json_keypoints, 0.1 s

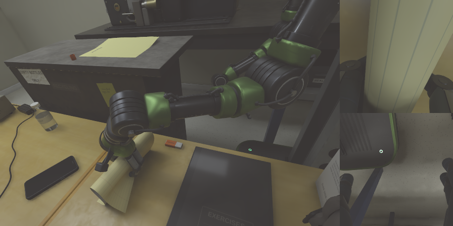R 275 -68 587, -11 -8 -99, 99 -5 -10, 126, tips 0 -75 146, 12 74 147, -12 74 147. L 528 521 797, 0 0 -100, 100 1 0, 5, tips 0 11 144, 12 -10 145, -12 -11 146. Camera 252 729 1219, 38 -70 -60, -91 -38 -13
{"right": {"points": [287.3, -59.3, 706.3, 202.1, -64.7, 594.8, 347.2, -72.2, 579.9], "thumb": [0.0, -74.8, 145.6], "index": [11.5, 73.6, 146.7], "middle": [-11.5, 73.6, 146.7]}, "left": {"points": [528.2, 521.6, 916.8, 540.5, 521.2, 796.8, 515.8, 521.0, 796.8], "thumb": [0.0, 11.3, 144.0], "index": [11.5, -10.5, 145.1], "middle": [-11.5, -10.7, 145.8]}}

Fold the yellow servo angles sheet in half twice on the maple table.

{"right": {"points": [287.2, -59.4, 706.3, 202.0, -64.8, 594.8, 347.1, -72.3, 579.9]}, "left": {"points": [528.9, 521.5, 925.0, 541.1, 521.0, 805.0, 516.4, 520.9, 805.0], "thumb": [0.0, 11.4, 144.1], "index": [11.5, -10.2, 145.1], "middle": [-11.5, -10.2, 145.2]}}
